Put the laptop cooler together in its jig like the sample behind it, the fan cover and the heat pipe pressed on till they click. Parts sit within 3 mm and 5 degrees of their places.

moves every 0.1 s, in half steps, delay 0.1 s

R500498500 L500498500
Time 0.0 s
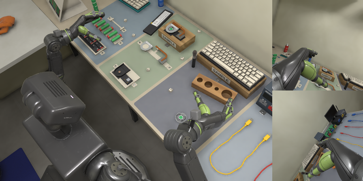C557 R541695361513524596595524481096t515488623i521606624m504606625r487607622l472604602e527735273 L435704466594534499484542411096t515512623i521394624m504394625r487393622l472396602e365771429

hold
Li501500500r500511501l500502501
Li502500500m501500500r500542494l502524507
Li502500500m502500500r502563467l506554496
Lr503549448l507560468
Lr502522458l505537455
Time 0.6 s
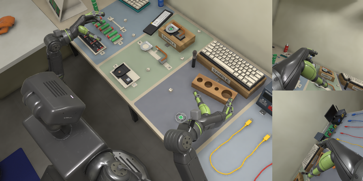C557 R541695361513524596595524481096t515488623i521606624m504606625r487607622l472604602e527735273 L435704466594534499484542411096t515512623i523395624m505394625r488439612l474425609e365771429

Ll501510466
Ll500500486
Lr500500498l500498495
Lr500500498l500499497 B502495500
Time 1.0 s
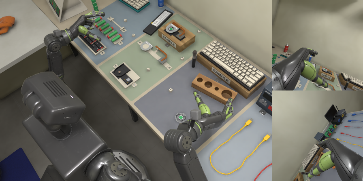C557 R541695361513524596595524481096t515488623i521606624m504606625r487607622l472604602e527735273 L435704466594534499484542411096t515512623i523394624m506394625r490461571l478462563e365771429

Lr500500498l501500498 B505483500
Lr500500498 B510467500
B513457500
L512496492 B514455499
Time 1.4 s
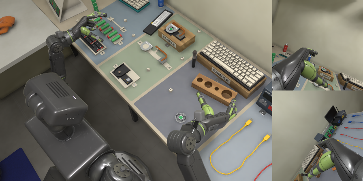C557 R545694359513524596595524481096t515488623i521606624m504606625r487607622l472604602e533735269 L439704463594533499484542411096t515512623i523394624m506394625r490461568l479461560e371771425

Lr500499499 B512463499
B508477500
Lr500499499
R483492508
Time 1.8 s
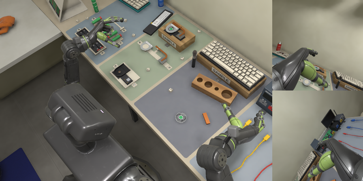C557 R564696349513523596595525481096t515488623i521606624m504606625r487607622l472604602e548735262 L457703453594534499483543411096t515512623i523394624m506394625r490460567l479461560e385771417

hold
hold
hold
hold
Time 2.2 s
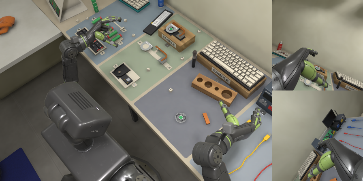C557 R560695350513524596595524481096t515488623i521606624m504606625r487607622l472604602e548735262 L454704455594533499484542411096t515512623i523394624m506394625r490460567l479461560e385771418

hold
hold
hold
hold
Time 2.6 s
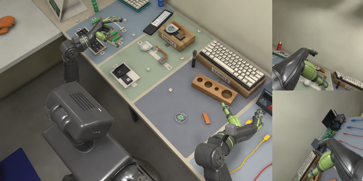C557 R561695350513524596595524481096t515488623i521606624m504606625r487607622l472604602e548735262 L455704455594534499484542411096t515512623i523394624m506394625r490460567l479461560e385771417

L514502488503500503500t500490501i500514501m500511500
L528508475506502507500t500488501i500515501m500512500
L548514459508504512500t500486501i501512500m500512500
L562518446512506518500t500488500i501511500m500512500
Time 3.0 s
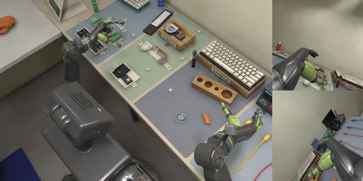C557 R561695350513524596595524481096t515488623i521606624m504606625r487607622l472604602e548735262 L458705452593536499482544412084t515504624i523407626m506403625r490460567l479461560e386771418

L572520437516508524500t500488500i500512500m500512500
L578524433517508527500t500488500i500512500m500512500
L583524433516510529500t500489500i500512500m500512500
L581526432518514529500t500490500i500507500m500512500e562464539
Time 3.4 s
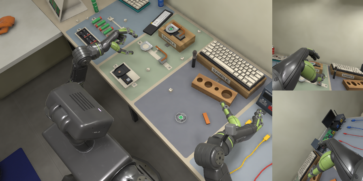C557 R561695350513524596595524481096t515488623i521606624m504606625r487607622l472604602e548735262 L473710440586551499471549418055t515489624i524421625m506417625r490460567l479461560e389767423

L579526431519516532500t500491500i500505500m500505500
L580528430518516534500t500497500i500503500m501505500
L582528430516518533500t500497500
L582530430516520533500i500502499r500500499l500500499
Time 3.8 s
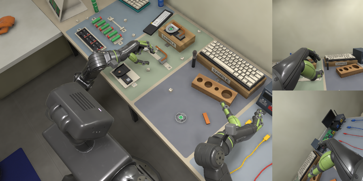C557 R561695350513524596595524481096t515488623i521606624m504606625r487607622l472604602e548735262 L489717425572570499451550428035t515478625i524429626m506428625r490460567l479461560e404759431

L580530430516520535500t500493499i499504499m500504499r500500497l500499498
L580530430515520537500t500498500i500502500m500502500r500500499l500499500
L578530433515520537500i500499501m499500500r500500501l500500501
L576532434516522535500m500498500r500500501
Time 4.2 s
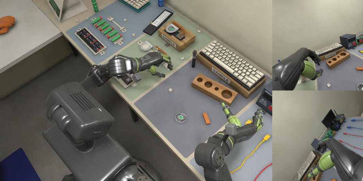C557 R562695350513524596595524481096t515488623i521606624m504606625r487607622l472604602e548735262 L507725411551586500430542442027t515474624i523433625m507432625r490460565l479461559e427750432

L575534432514522530500t500501500
L575536432509522525500e565456480
L574540434506520522500e551438493
L572542437502520520500e546434494
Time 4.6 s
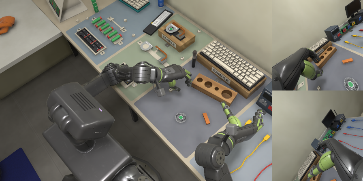C557 R562696350513524596595524481096t515488623i521606624m504606625r487607622l472604602e548735262 L523733397529596503413528458030t515475624i524431626m507430625r490460566l479461560e444742427

L571546441499520523500e555454473
L565548443498518525500
L553548453499514523500
L539542464498510519500
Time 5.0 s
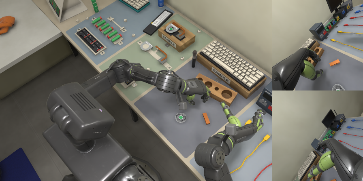C557 R562696350513524596595524481096t515488623i521606624m504606625r487607622l472604602e548735262 L538743384511599501405511471030t515476624i524431626m507430625r490460566l479461560e456731422

L522534479497508512500
L508526491498506506500
L501514498499502502500
hold
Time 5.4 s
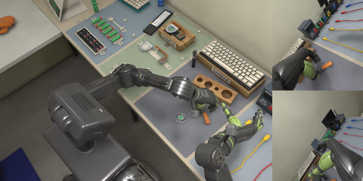C557 R562695350513524596595524481096t515488623i521606624m504606625r487607622l472604602e548735262 L543752379500600500403500477030t515476624i524431626m507430625r490460566l479461560e461732416

L498498499
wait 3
L496496500
L496494500
hold
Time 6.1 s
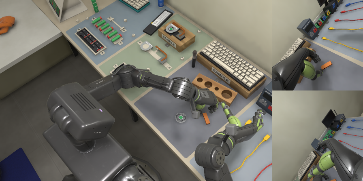C557 R562695350513524596595524481096t515488623i521606624m504606625r487607622l472604602e548735262 L543752379500600500403500477030t515476624i524431626m507430625r490460566l479461560e461732415

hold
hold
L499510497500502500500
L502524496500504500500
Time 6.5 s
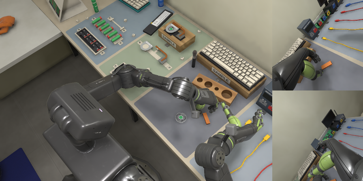C557 R562695350513524596595524481096t515488623i521606624m504606625r487607622l472604602e548735262 L543752379500600500403500477030t515476624i524431626m507430625r490460566l479461560e461732415

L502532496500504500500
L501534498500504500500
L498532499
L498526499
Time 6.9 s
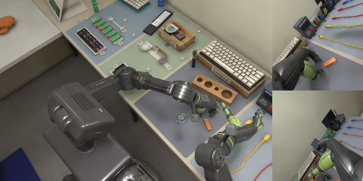C557 R562695350513524596595524481096t515488623i521606624m504606625r487607622l472604602e548735262 L544759378500600500402500480030t515476624i524431626m507430625r490460566l479461560e461735415

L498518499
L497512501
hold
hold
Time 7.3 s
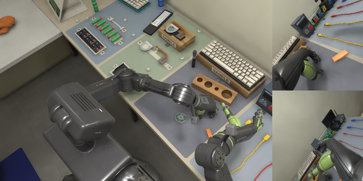C557 R562695350513524596595524481096t515488623i521606624m504606625r487607622l472604602e548735262 L544763378500600500402500480030t515476624i524431626m507430625r490460566l479461560e460738415

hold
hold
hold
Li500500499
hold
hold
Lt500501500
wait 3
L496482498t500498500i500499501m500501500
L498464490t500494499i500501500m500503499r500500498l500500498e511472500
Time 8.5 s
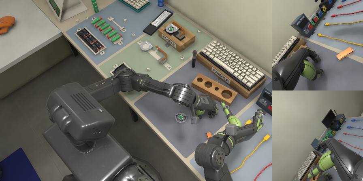C557 R562695350513524596595524481096t515488623i521606624m504606625r487607622l472604602e548735262 L544763378499600500402500480030t515475624i524431625m507430625r490460566l479461560e460738415

L500456463t500501500i500500501m500500501r500499500l501500500e522452494
L500462435500502500500t500502500r500500501e530442485
L499476419r500500501l500500501e535444474
L501490420e532448470
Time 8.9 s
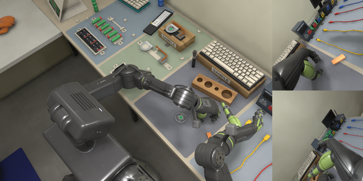C557 R562695350513524596595524481096t515488623i521606624m504606625r487607622l472604602e548735262 L545755369500600500402500481030t515475624i524430626m507431626r490460566l479461560e464730413

L500508433i500500499m500500499e527454472
L499520445e521460476
L498528469e513470486
L497530486e503480497
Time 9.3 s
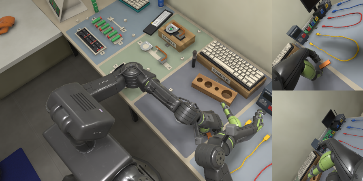C557 R562695350513524596595524481096t515488623i521606624m504606625r487607622l472604602e548735262 L545758356500600501402500481030t515475624i524431625m507431625r490460566l479461560e469720408

L499526497e499490502
L497518501e499492502
L497508501
hold
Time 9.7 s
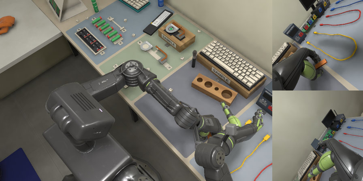C557 R562695350513524596595524481096t515488623i521606624m504606625r487607622l472604602e548735262 L545763355500600500402500481030t515475624i524430625m507431625r490460566l479461560e470716408

hold
Lt500501501
Lm499500501
L497500501
L498498504500498500500
hold
Lm501499500
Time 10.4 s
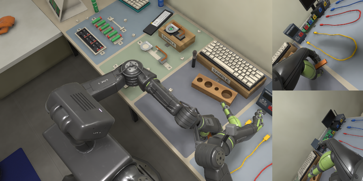C557 R562695350513524596595524481096t515488623i521606624m504606625r487607622l472604602e548735262 L545763355500600500402500480030t515475625i524430625m506431625r490460566l479461560e470716408

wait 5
Lt499500500
hold
Lt498500499m499500500
hold
hold
L498496499t501500500
L497492501
L494476504
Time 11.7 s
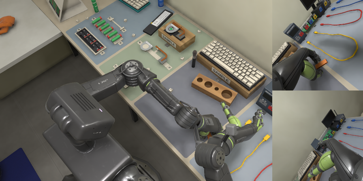C557 R562695350513524596595524481096t515488623i521606624m504606625r487607622l472604602e548735262 L545763355500600500402500480030t514476624i524430625m506431625r490460566l479461560e470716408

L487462510501498498500
L468456530501496494500m501500500
L447458554500494489500
L430464572500492485500
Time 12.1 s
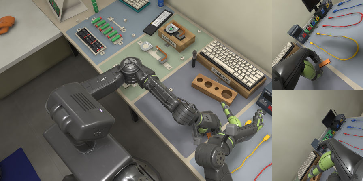C557 R562695350513524596595524481096t515488623i521606624m504606625r487607622l472604602e548735262 L543757358502600500402502478030t515476624i524430625m506431625r490460566l479461560e468713412

L423470578500492480500e426492582
L421476579500490478500
L419480579503490477500
L419486579504488480500
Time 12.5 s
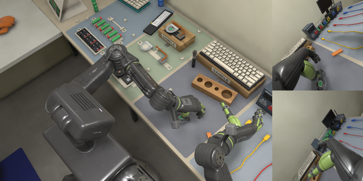C557 R562695350513524596595524481096t515488623i521606624m504606625r487607622l472604602e548735262 L528750374516599501405515472030t515476624i524430625m507431625r490460566l479461560e452712429

L420488581505488483500e400504557
L422490582505488489500e396498549
L423490580505488493500e397496539
L423492580504488500500e397492528
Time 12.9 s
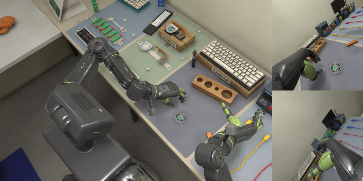C557 R562695350513524596595524481096t515488623i521606624m504606625r487607622l472604602e548735262 L511748391528596506411528465030t515476624i524430625m507431625r490460566l479461560e430713442

L423492580506486502500
L423494580505486504500
L423498580504488506500
L423498580503488508500
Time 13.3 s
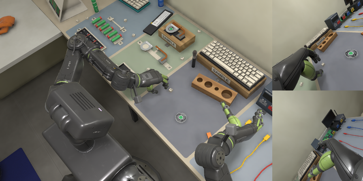C557 R562695350513524596595524481096t515488623i521606624m504606625r487607622l472604602e548735261 L495746408527596512414529457030t515476624i524430625m507431625r490460566l479461560e406713447

L424498581500488511500
Re501500498 L426500582496488516500e395484481
L428502582492488518500e404486475
L426506582490488519500e410492471
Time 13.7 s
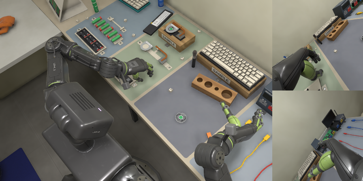C557 R561695350513524596595524481096t515488623i521606624m504606625r487607622l472604602e548735261 L478747426518597513416522450030t515476624i524430625m507431625r490460566l479461560e382711444

L426508582488488519500
L429514581487490516500
L433518576488492512500
L442524565492494508500
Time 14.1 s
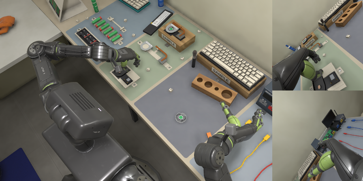C557 R561695350513524596595524481096t515488623i521606624m504606625r487607622l472604602e548735261 L462749442504600505419506442030t515476624i524430625m507431625r490460566l479461560e364710438

L456528548496494505500
L472528530497496503500
L485524515
L496514505500498500500
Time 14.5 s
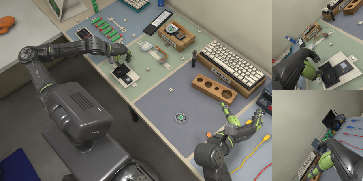C557 R561695350513524596595524481096t515488623i521606624m504606625r487607622l472604602e548735261 L452755453500600500421500439030t515476624i524430625m507431625r490460566l479461560e356711433

hold
L501500498
hold
hold
hold
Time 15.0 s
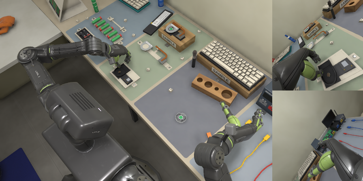C557 R561695350513524596595524481096t515488623i521606624m504606625r487607622l472604602e548735261 L451757454500600500422500438030t515476624i524430625m507431625r490460566l479461560e356711432

hold
L503498499
hold
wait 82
L509490489500502500500
